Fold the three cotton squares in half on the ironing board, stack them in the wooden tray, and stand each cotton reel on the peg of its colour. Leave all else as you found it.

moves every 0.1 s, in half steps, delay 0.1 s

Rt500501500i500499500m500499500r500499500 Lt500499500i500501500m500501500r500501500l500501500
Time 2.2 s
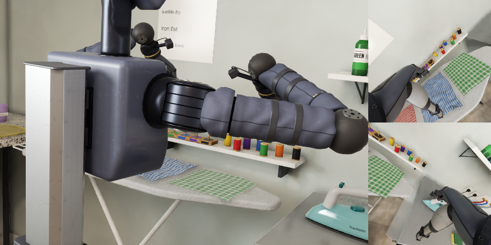C511 R564567558500600500566500575096t515488623i521606624m504606625r487607622l472604602e585546472 L484551633500600500434500425096t515512623i521394624m504394625r487393622l472396602e397537633

R493502510500496500500t500504501i500498501l500499500 L503504499500504500500t500497501i500502501
R484504528500490500500t500508502i500496501m500497500 L508510498500510500500t500492502i500504501m500503500r500501500
R478506545500484500500t500506502 L511516498500516500500t500494502l500502501
R473510552500480500500t500501500m500499500r500499500l500501500 L514522497500520500500t500499500m500501500r500501500l500502502
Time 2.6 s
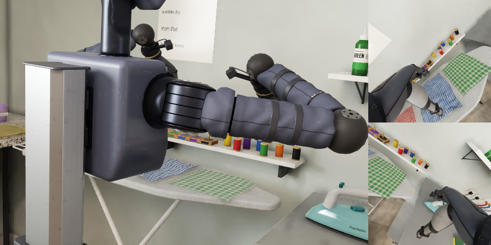C511 R562567562500600500562500579094t515494625i521602625m504604625r487606622l472603602e586546475 L486552633500600500430500428095t515507625i521398625m504396625r488394622l472397602e397537633

R470512557500480500500m500497500r500496500l500497502 L514526497500522500500m500503500r500504500l500503502
R468516560500478500500i500499500m500499500r500499500l500500501 L515530495500522500500t500501499i500501500m500501500r500501500l500498499
R467518562500476500500t500501500r500495500l500496502 L516532494500522500500t500499500r500505500l500502501
R466522564500476500500t500509502i500495501m500498500r500493500l500495503 L518536495500524500500t500490502i500505501m500502500r500507500l500504502
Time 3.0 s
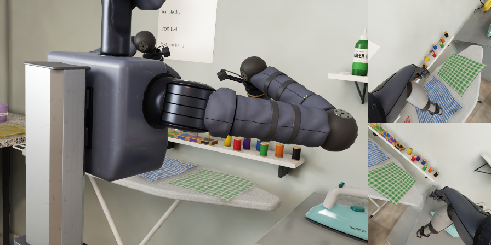C511 R555570575500600499548501588093t515493624i521600625m504602625r488603622l472603603e585548487 L489558632500600500419500441093t515507624i521400625m504398625r488397622l472398603e396540633

R466526564503478499500t500504500i500496500m500496500r500497500l500498501 L518542495498524499500t500496500i500504500m500504500r500503500l500500501
R466530564503478499500t500503500i500496500m500495500r500496500l500498501 L517546496498524499500t500497500i500504500m500505500r500504500l500501500
R465532561500478500500i500498499m500495500r500496500l500497501 L517548496501522498500t500500499i500502499m500505500r500504500l500502501
R467536558500480500500t500503500i500497500m500495500r500495500l500498501 L517550496501520498500t500497500i500503500m500505500r500505500l500505502
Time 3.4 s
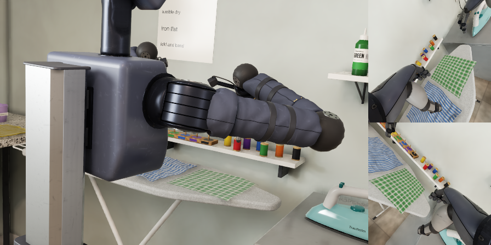C511 R548577589500600500532500595082t515499625i521595626m504598625r488597622l472597606e583551499 L493568631500600500410500457083t515501625i521405626m504402625r488403622l472402606e395545632

R471540552502482501500i500496500m500495500r500495500l500498501 L515552495500518500500i500504500m500505500r500505500l500505502
R473540549502484501500i500495500m500495500r500496500l500496502 L515554495500516500500t500496500i500505500m500505500r500505500l500504502
R474542543502486501500t500502500i500496500m500495500r500495500l500497501 L514556497500514500500i500504500m500505500r500505500l500502501
R477544535501490498500t500503500i500496500m500495500r500496500l500496501 L513558499500510500500t500497500i500504500m500505500r500504500l500502500
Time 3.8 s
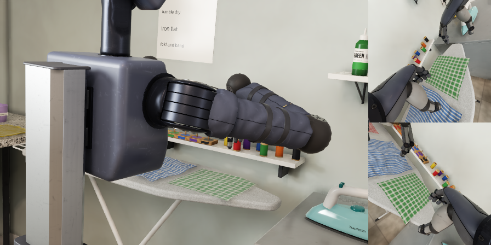C511 R541587601500600500518501598073t515502625i521589625m504590625r488590622l472592608e578557510 L497581630500600500405500470072t515496625i521411625m504410625r488411622l473409609e396551632

R480544530501494498500t500507499i500495500m500495500r500495500l500495501 L511558498500506500500t500497500i500505500m500505500r500505500l500504500e497516498
R482544524502496501500t500503500m500495500r500496500l500495501 L510558499500504500500t500497500m500505500l500503500
R485546519t500503500i500496500m500495500r500495500l500495501 L509558501t500497500i500504500m500505500r500504500l500503500
R489546514t500504500i500496500m500495500r500496500l500496500 L508558498t500497500i500504500m500505500r500504500l500503500
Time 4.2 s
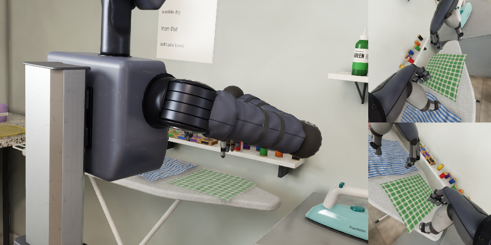C511 R537595607500600500514500599063t515507625i521585625m504585625r488585622l472587609e575560514 L499592630499600500404499474064t515494625i521415625m504415625r488415622l473414609e396554631

R488548511t500503500i500495500m500495500r500496500l500496500 L506556499t500497500i500505500m500505500r500504500l500504500
R491548511t500503500i500496500m500496500r500497500l500497500 L504556501t500496500i500504500r500504500l500503500
R493550507t500504500i500496500m500497500r500497500l500497500 L504556501i500504500m500503500r500503500l500503500
R494546506i500497500m500497500r500497500l500497500 L503552499t500496500i500503500m500503500r500503500l500503500
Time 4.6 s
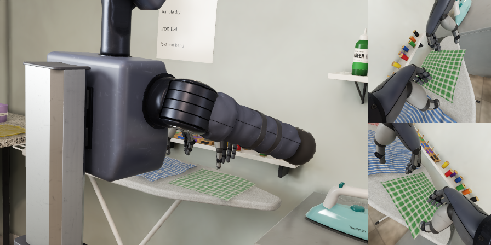C511 R535606609500600500514500599053t515511625i521579626m504579625r488580622l472582609e573565515 L500605630499600500404499474054t515490625i521421625m504421625r488420622l473418609e396559630

R496542502t500504500r500497500 L503544499t500496500
R499536502t500504500e491524496 L503538499t499496500
R499526502t500508499i500495499m500498499 L500528500t500496500i500503500m500501500
Rt500502500i500499500m500499500 Lt500490498i500506499m500503499
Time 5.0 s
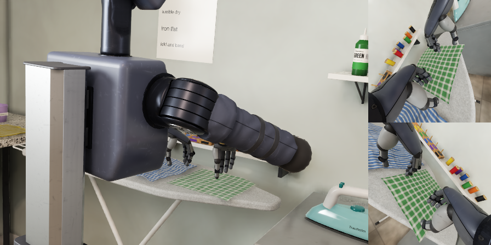C511 R534615610500600500514500599044t515517624i521576625m504576625r488577622l472579609e570571515 L501615630500600500404500474046t515485625i521424626m504423625r488423622l473421609e397564629

L500502500t500499500i500501500m499500500
Lt500501500i500498500m500499500
hold
Lt500501500
hold
R500506500 L501506498
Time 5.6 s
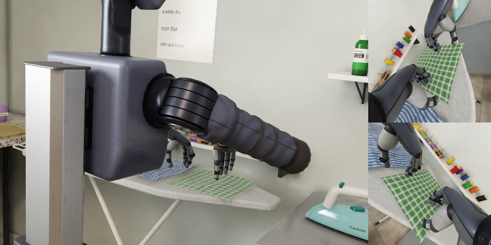C511 R534615610500600500514500599043t515517625i521576625m504576625r488577622l472579609e570571515 L501616630500600500404500473044t515483624i521424625m504423625r488423622l473421609e397564629

R500514500 L501514498
R497520501 L502520497
R499522502 L502522497
R499526502 L502524497
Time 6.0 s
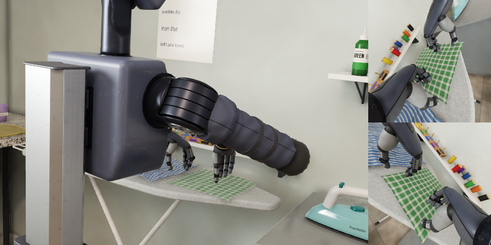C511 R534619611500600500514500599043t515517625i521576625m504576625r488577622l472579609e570573515 L501619630500600500404500473044t515483624i521424625m504423625r488423622l473421609e398565628

R497528501 L499526497
R497528501 L501528498
R499526502 L501526498
R500524500 L499526497
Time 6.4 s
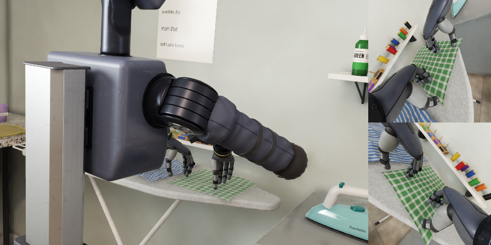C511 R534625611500600500514500599043t515517625i521576625m504576625r488577622l472579609e569575515 L501625630500600500404500473044t515483624i521424625m504423625r488423622l473421609e398567628

R500522500 L500524500
R500520500 L500518500
R500516500 L500514500
L500508500
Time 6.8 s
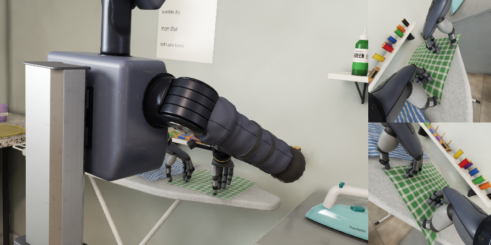C511 R534630611500600500514500599043t515517625i521576625m504576625r488577622l472579609e567577514 L501629630500600500404500473044t515483624i521424625m504423625r488423622l473421609e398570627

Rm500501500
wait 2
Rt500502500i500499500r500496500l501495500 Lt500499500r500504500l500504500
Rt500507499i500496500m500498500r500494500l501493500 Lt500491499i500504500m500502500r500506500l500506500
Rt501513498i500493499m500497500 Lt501484497i500508499m500504499
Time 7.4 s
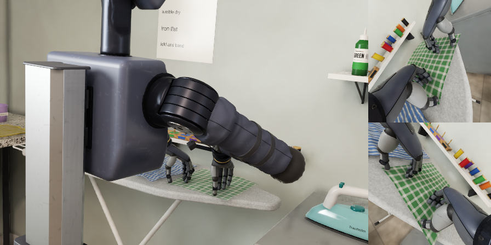C511 R534630611500600500514500599041t515519624i521575626m504576625r488573622l473575609e567577514 L501630629500600500404500473041t515480624i521425625m504424625r488426622l473424609e398570627

Rt501515497i500492498m500495499r500496500l500497500 Lt501481496i500511498m500506499r500504500l500503500
Ri500493499m500495499r500496500l500497500 Lm500505499r500504500l500504500
Rt499492502i500503501m500499501r500503500l500503500 Lt499511502i500495501m500500501r500498500l500498500
Rt499492502i500504501m500501501r500501500l500501500 Lt499514504i500494502m500500502r500498500l500498500
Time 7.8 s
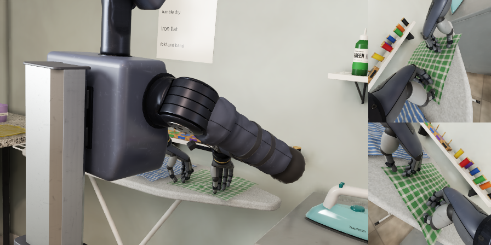C511 R534630611500600500514500599024t516530623i521568625m504571625r488569622l473572609e567577514 L501630630500600500404500473020t516466622i521433624m504429624r488430622l473428609e398570627

Rt499492502m500500501r500502500l500502500 Lm500500501l500498500
Rt500499500r500497500l500497500 Lt500502501m500499500r500503500l500503500
Rt500505499i500497500m500499500r500495500l500495500 Li500502500m500502500r500502500l500502500
Rt501511498i500494499m500497499
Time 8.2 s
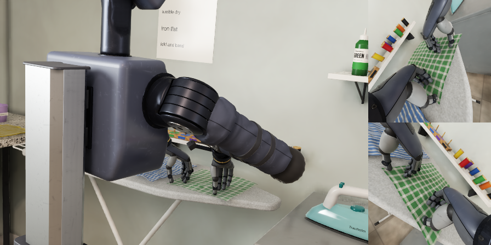C511 R534630611500600500514500599031t515524624i521571625m504571625r488570622l473572609e567577514 L501630630500600500404500473033t515477625i521429625m504429625r488430622l473428609e398570627

Rt501515497i500492499m500496499
Rt501515496i500492498m500495499r500498500l500498500 Lt500499500r500503500l500503500
Rt501511497i500493499m500495499r500497500l500497500 Lt501491498i500505499m500502499r500506500l500506500
Rt499487503i500505501m500500501r500502500l500502500 Lt501483496i500508498m500504498
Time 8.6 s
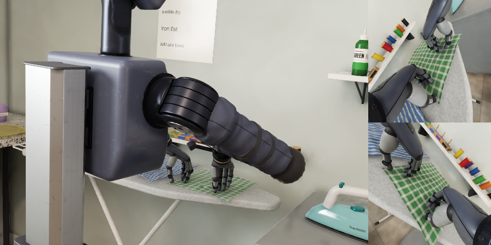C511 R534630611500600500514500599008t516541620i521561623m504567624r488565622l473568609e567577514 L501630630500600500404500473030t515476624i521430625m504430625r488432622l473430609e398570627

Ri500507502 Lt501482495i500509498m500505498
Lt499507502i500497501m500500501r500496500l500497500
Ri500503501 Lt499513503l500496500
Rt500497501 Lr500497500
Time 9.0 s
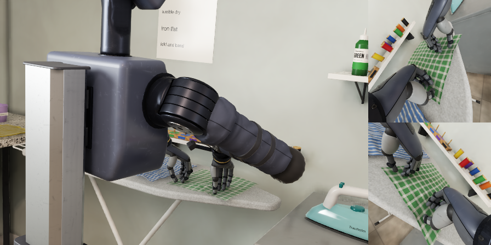C511 R534630611500600500514500599024t515528624i521567625m504567625r488568622l473570609e567577514 L501630630500600500404500473017t515466623i521435625m504434625r488433622l473432609e398570627

Rt500497501
R500500500m499502500
R500498500m500501500 L500496500t500498500i500501500m500501500r500506500l500506500
R500490500t500498500 L500490500t501492498i500504499m500502499
R500486500500498500500t500498500i500502500r500502500l500501500 L500486500t500500501i501500500m499500500r500499500l500499500
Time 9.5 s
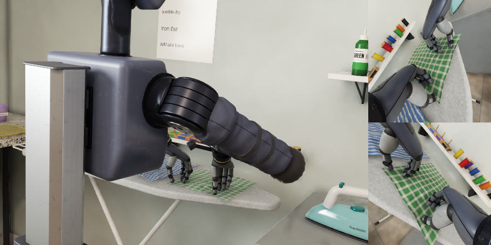C511 R534630611500600500514500599027t515526625i521567625m504569625r488568622l473570609e567577514 L501630630500600500404500473026t515474624i521433625m504433625r488433622l472431609e398570627

Rt500499500i500501500 Li500499500m500499500
Rt500499500i500502500m500502500r500502500l500502500 Lt499505501i500497501m500497501r500495500l500495500
Lm500498500
Rm500501500
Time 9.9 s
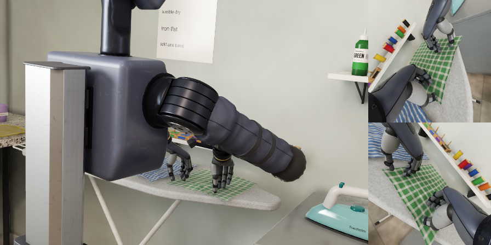C511 R534628611500600500513500599030t515524625i521570625m504570625r488570622l472572609e568576515 L501628630500600500404500473027t515474625i521432625m504432625r488432622l472430609e398569627

Lt500501500
Rt500499500i500501500m500501500r500501500l500501500 Lt500502500i500498500m500499500r500498500l500498500
hold
Rr500501500l500501500 Lm500499500
hold
Rt500498500i500501500m500501500r500502500l500502500 Lt500502500i500499500m500498500r500499500l500499500
hold
Ll500499500
hold
Rt500499500i500502500m500502500r500501500l500501500 Lt501501500i500498500m500499500r500498500l500498500
hold
Ri500501500m500501500 Lt500501500m500499500
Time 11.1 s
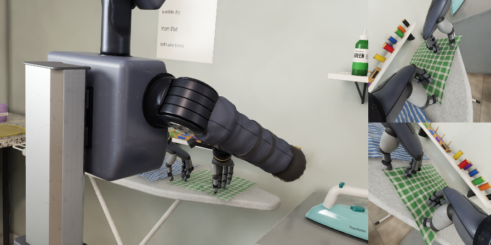C511 R534628611500600500513500599037t514521625i521573626m504573625r488574622l472575609e568576515 L501628630500600500404500473035t515478624i521428626m504428625r488427622l472426609e398569627

hold
Rt501498500i500501500m500501500r500501500l500502500 Lt500502500i500499500m500498500r500499500l500498500
hold
Rl500501500 Ll500499500
hold
Rt500499500i500501500m500501500r500502500l500501500 Lt500502500i500498500m500499500r500498500l500499500
hold
Rm500501500 Lm500499500
Rt500499500 Ll500499500
Rt500498500i500502500m500502500r500501500l500502500 Lt500502500i500499500m500498500r500499500l500498500
hold
Ri500501500m500501500 Lt500501500
hold
R500504500 L500504500i500499500r500499500l500499500
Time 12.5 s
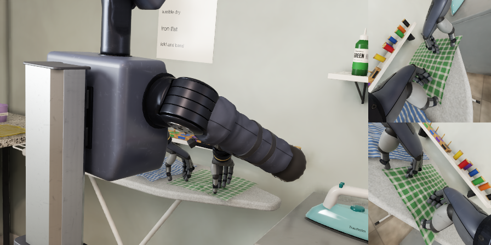C511 R534628611500600500513500599045t515517624i521577626m504577625r488577622l472580609e568576515 L501628630500600500404500473045t515483624i521424626m504423625r488423622l472421609e398569627

R500514500 L500516500
R498518499 L501520498
R501512498
Ri500501500 Li500499500
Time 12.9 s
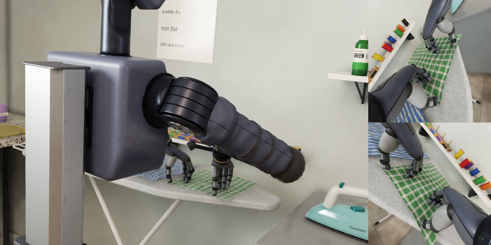C511 R534630611500600501513499599045t515516624i521577626m504577625r488577622l472580609e567577514 L501630630500600500404500473045t515483624i521424626m504423625r488422622l472420609e398570627

L500508500i500499500
Lm500499500
Rt500503500i500498500m500499500r500494500l500494500 Lt500499500i500501500m500501500r500502500l500502500
Rt500508499i500495499m500498499 Lt501497500i500502500r500507500l500507500
Rt501514498i500493499m500496499 Lt501492499i500504500m500502500
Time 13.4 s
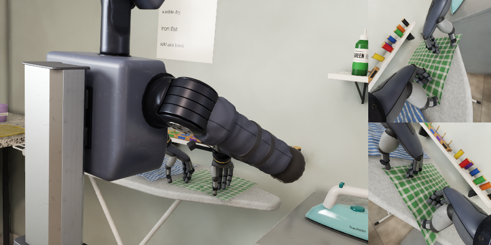C511 R534630611500600501513499599045t515517624i521576626m504577625r488574622l472576609e567577514 L501630629500600500404500473045t515483624i521424625m504424625r488424622l472421609e398570627

R500508500t501514498i500493499l500498500 Lt501488498i500506499m500503499
Rt501509499i500496500m500497500r500498500l500498500 Lr500502500l500502500
Rm500497501r500497500l500496500 Lt500492499i500508499m500503500r500502500l500502500
Rt500499500r500496500l500496500 L496506499t499507502i500500501m500500501r500496500l500497500
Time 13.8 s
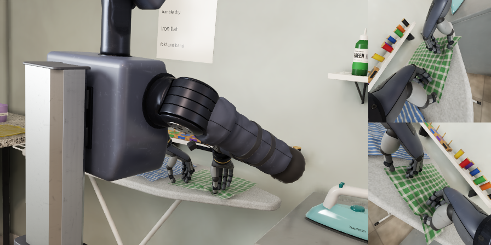C511 R534630611500600501513499599028t516529623i521571625m504573624r488570622l472573609e567577514 L502630630501600500404501473031t516472623i521426625m504426624r488430622l472427609e399570627

Ri500498500m500498500r500497500 Lt499507502i500498501m500501501r500497500l500498500
Rt500498501i500499500r500499500 Li501501500
Rt499495501i500500501m500498500r500503500l501503500 Lt500502500i501504500m500503500r500502500l500502500
Rt500500501i500499500m500500501r500499500l501499500 Lt500496499m500501499r500505500l500505500
Rt500505499i500496499m500499500 Lt501490498i500506499m500502499
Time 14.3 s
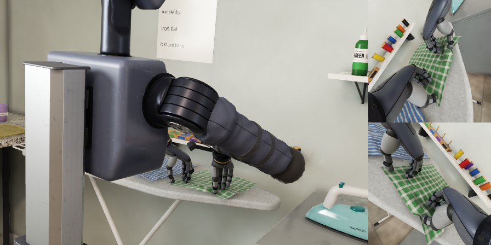C511 R534630611500600501513499599028t516527623i521570625m504571625r488569622l472571610e567577514 L502630630501600500404501473033t515475624i521427626m504428625r488428622l472427609e398570627

Rt500505499r500497500l500497500 Lt501486497i499508498m500503499r500503500
Rt500505499m500498499 Lt501488497i499509498r500502500
Rt500507499i500496500m500497500 Lt501487496i500511498m500505499r500502500l500501500
Rt501510497i500495499m500496499 Lt499510503i500498501m500500501
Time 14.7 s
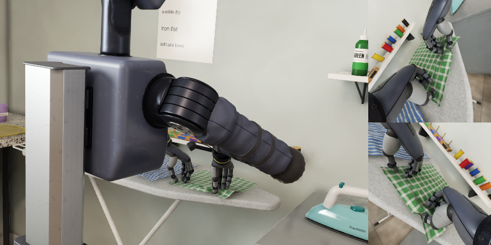C511 R534630611500600501513499599022t516532623i521567624m504571624r488566622l473568610e567577514 L502630629501600500404501474015t516461621i521431625m504431624r488433622l472430609e398570627

Rt502518494i500489498m500493499r500499500l500499500 Lt499507503i500500501m500499501r500502500l501502500
Rt502518493i499487496m500493498r500498500l500497500 Lt499512504m500500502r500501500
Ri499489497m500494499r500497500 Lt500501500m501500500r500502500l500502500
Rt500504499i499493498r500496500l500496500 Lt501491497i500506498m500503499r500502500l500503500
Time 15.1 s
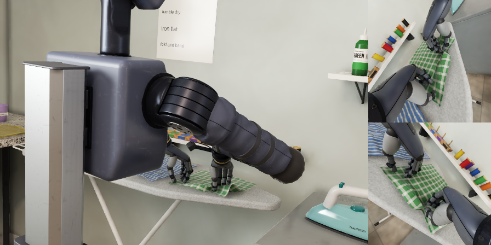C511 R533630611500600501513499599000t517547618i521561624m504564623r488564622l472566610e567577514 L502630629501600500404501474022t515469624i521432625m504432625r488435622l473432609e398570627

R504504498t500500501i500495499m500498501 Lt502482494i500510497m500505498r500502500
Rt499497502i500496500m500499501r500497500l500497500 Lt502482494i500511497m500505498
Rt499497502 Lt502479491i499514496m500507498
Rt499496502i500498500r500497500l500498500 Lt498515505i500494502m500498502
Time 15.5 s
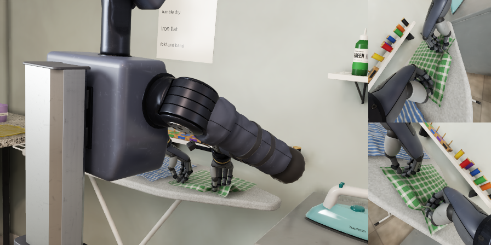C511 R534630611500600501513499599001t516544620i521560624m504562624r488560622l472562610e567577514 L502631630500600500404500473000t517449617i521440623m504438623r488437622l473435609e398570627

Rt499495502l500498500 Lt499508504i500500501m500499502r500502500l500502500
Ri500499500l500498500 Lt499517506i500497502m500499502r500501500l500501500
Rt500496501l500499500 Lt499508503m500498502r500502500l500501500
Rt500494502i500500501m500499501r500502500l500502500 Lt500501501i500498501m500499501r500503500l500502500
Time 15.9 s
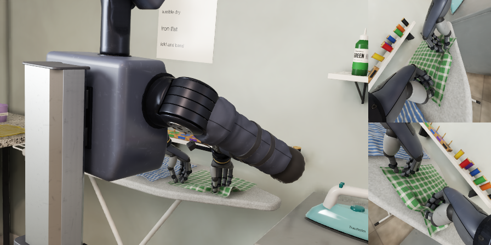C511 R534630611500600501513499599006t515539622i521560625m504562624r488558622l472560610e567577514 L501630629500600500404500473010t515464624i521439624m504438625r488438622l473436609e398570627

Rt500500501i500499500m500500501r500500499l500500499 Lt501488496i500503499m500502499l500503500
Rt501510497i500495498m500498499r500499500l500499500 Lt502478491i500509497m500505498
Rt502517494i499491497m500496498r500498500l500498500 Lr500501500
Rt501511496i499494498m500497499r500498500 Lt501491496
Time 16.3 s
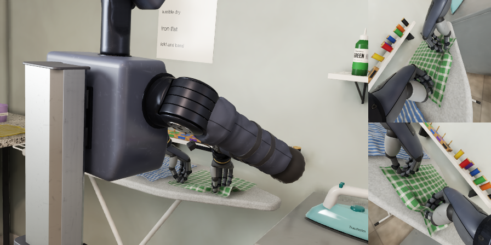C511 R534630611500600501513499599001t516543622i521559624m504560624r488558622l472560609e567577514 L502630630500600500404500474000t516450619i521441624m504441623r488441622l473439609e399570627

Rt500505499 Lt499517506i500497502m500498502r500499500l500499500
Rt501506498l500499500 Lt499512505i500497501m500497502r500501500l500501500
Rt501512495i500491497m500497499 Lt500501501i499502500m500500501r500502500l500502500
Rt502514494i500489497m500496499r500499500 Lt500503502i500502501m500503501
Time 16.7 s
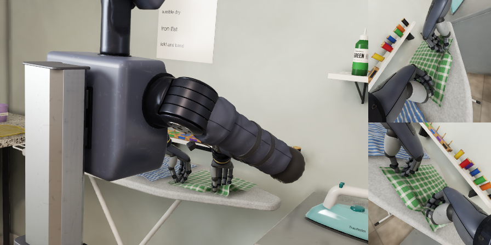C511 R534630611500600501513499599000t516544622i521559624m504560624r488556621l472558609e567577514 L501630629500600500404500473005t515460623i521440624m504441624r488441622l473440609e398570627

Rt503522488i499485494m501493497
Ri499484494l500499500 Li500503501
Rt502521489i499485494r500499500 Lt501490497i500505499m500503499r500504500l500504500
Rt503524487i499483493m500493497 Lt502478491i499511496m500506497r500505500l500505500
Rt504530482i498479491m500491497 Lt504467483i499518492m500509496
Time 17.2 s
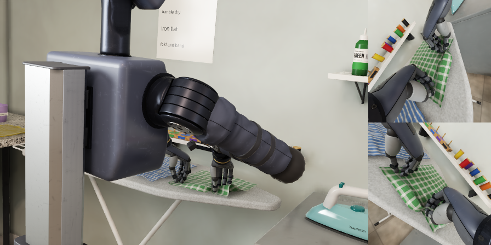C511 R534630611500600501513499599000t516545622i521559625m505558624r488555621l472557609e567577514 L502630630500600500404501473000t516456623i521443626m504445625r488445622l472443609e399570627

Rt504531480m500491496l500499500 Lt505468480i499521490m501509496
Rt505532480i500478490m500491496r500499500 Lt500506504i500501500m500502502r500505500l500505500
Li500501500m500502502r500505500l500505500
Ri502477490 Lt500505504m500503501
